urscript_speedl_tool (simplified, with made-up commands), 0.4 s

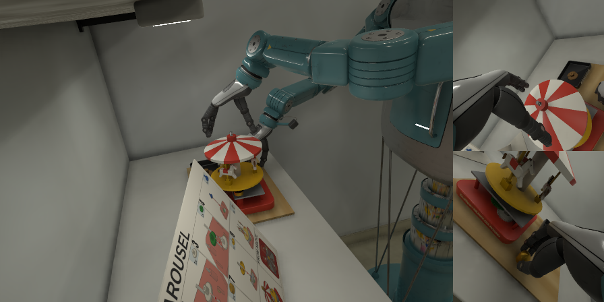R 36 499 895, 0 100 0, -96 0 -29, 19, tips 15 29 124, 24 62 126, 6 63 125. L -27 304 747, 0 100 0, 99 0 -13, 96, tips 15 12 123, 24 -106 124, 7 -106 126. Base. Camera 1338, -6 44 90, 99 13 0

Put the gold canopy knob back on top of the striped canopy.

right: speedl(in_tool([-0.002, 0.001, -0.132, 0.00, 0.00, -0.42]), a=5)
right: rq_move(243)
right: set_thumb([0.000, 0.000, 0.000])
right: set_index([0.000, 0.000, 0.000])
right: set_middle([0.000, 0.000, 0.000])
left: speedl(in_tool([-0.021, 0.176, -0.035, 0.07, -0.02, -0.14]), a=5)
left: rq_move(0)
left: set_thumb([0.000, 0.000, 0.000])
left: set_index([0.000, 0.000, 0.000])
left: set_middle([0.000, 0.000, 0.000])
set_base([0.000, 0.000, 0.000])
